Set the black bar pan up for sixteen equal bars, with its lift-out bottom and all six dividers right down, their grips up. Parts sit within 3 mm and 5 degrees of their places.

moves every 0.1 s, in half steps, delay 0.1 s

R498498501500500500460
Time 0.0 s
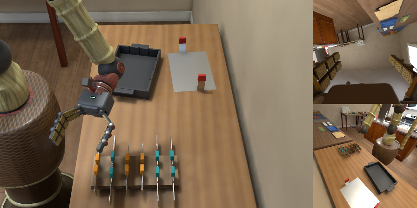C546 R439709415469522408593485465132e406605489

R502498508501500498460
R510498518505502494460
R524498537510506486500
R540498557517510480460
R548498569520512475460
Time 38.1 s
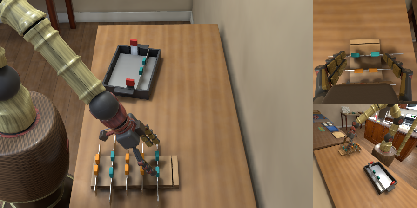C546 R495756439548587501501501400107e390631480

R513524500
R502510501
hold
R499496502499500498500
R499496502499500498470
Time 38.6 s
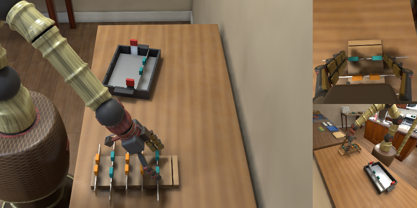C546 R497760439549587501501501400107e393633479

hold
hold
hold
hold
hold
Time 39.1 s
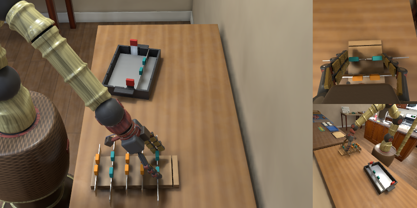C546 R497760439549587501501500400091e393633479

hold
hold
R498498501
hold
hold
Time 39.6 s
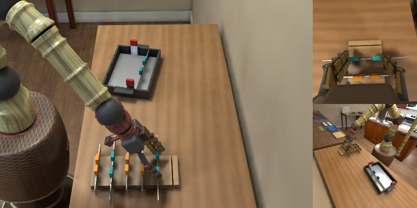C546 R497760439549587501501500400090e393633479

hold
R498482501
R498460501
R498426501
R497404503
R495400518
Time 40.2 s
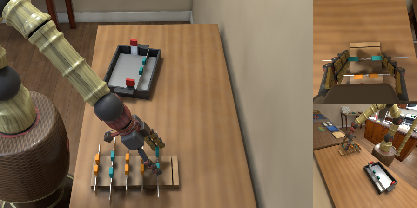C546 R497749439550587501501500400090e387628482

R491414540
R486444571500504500500
R481474596
R479492609500504500500
R477496609502504499500
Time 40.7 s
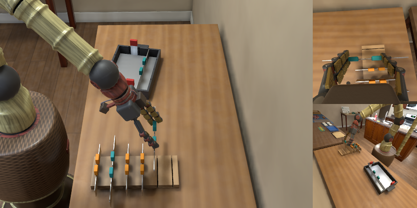C546 R493734456549587499498500400090e374622493

R475498610502504499500
R476500608502504499500
R477500609502504501500
R477500609502504501500
R477500609502504499500
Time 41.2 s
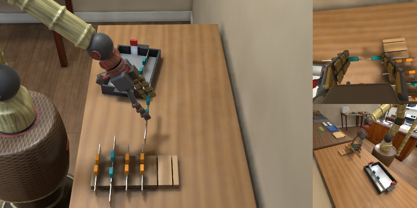C546 R487735486549587496493499400090e364620498

R477498609502504499500
R474500608
R476502608504502501500
R477502609504504501500
R477502609502504501500
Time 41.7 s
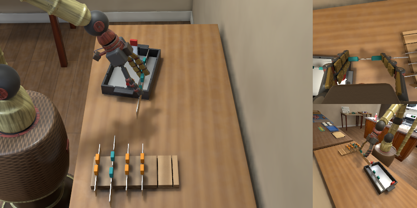C546 R480736516549587494488500401090e360622498

R476500608502504501500
R476500608502504501500
R476500608502504501500
R476502608502504501500
R478502605502504501500
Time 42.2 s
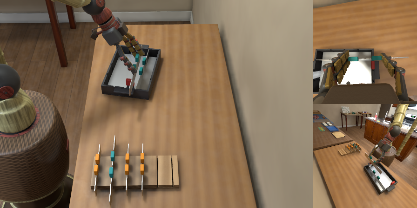C546 R474737546548587491483500401090e367623502

R478502599502504501500
R483502574
R489500545502502499500
R493496519
hold
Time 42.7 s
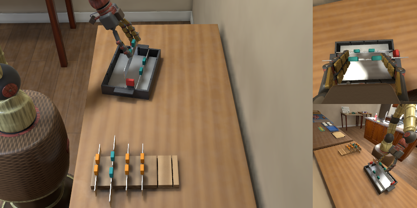C546 R470738566548587490480500402090e372625509

hold
hold
hold
hold
hold
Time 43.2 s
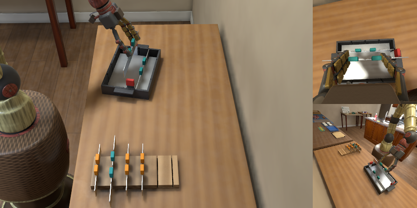C546 R470738566548587491480500402090e372625509

R499496496
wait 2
R497496497
hold
R497504497
R497516497
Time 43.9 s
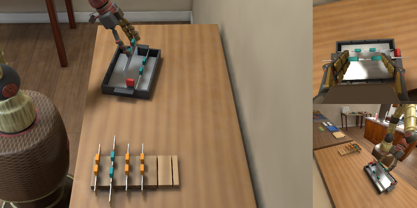C546 R470738566548587491480500402090e372625509

R499532496
R498544499
R497546497
R497532497
R497522497501498502500
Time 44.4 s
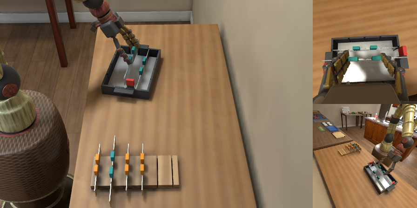C546 R470749566548587490480500402090e376628513

R496520499
R498522499500500500500
R498524499
R498524499
hold
